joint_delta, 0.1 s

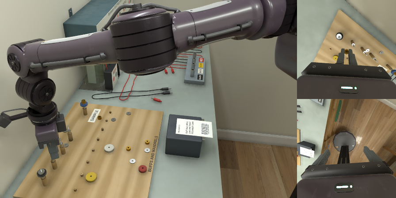R joints 157 23 -123 137 -43 40 -157, 299 -67 323, 0 0 -100, 0 -100 0, 110. L joints 90 109 -111 69 -70 8 144, 181 718 98, 1 0 -100, 100 4 1, 12. Torso joints 830. Base. Camera -377 631 635, 78 -25 -58, -30 -95 1

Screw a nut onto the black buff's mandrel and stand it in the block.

R500502499501500500499500 L495486484431509526517488 B500500500
